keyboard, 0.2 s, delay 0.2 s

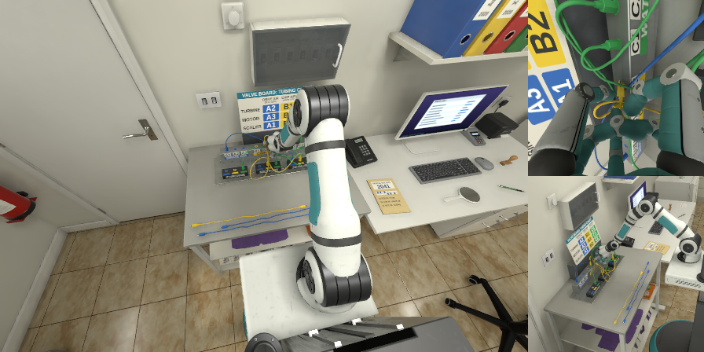R 56 749 779, -12 69 72, -78 37 -49, 27, tips 0 -17 145, 26 -8 108, 16 21 108, -12 17 147, 20 7 93. Base. Camera 1732, 0 81 59, 100 0 0

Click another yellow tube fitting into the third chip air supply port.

> f5 w5
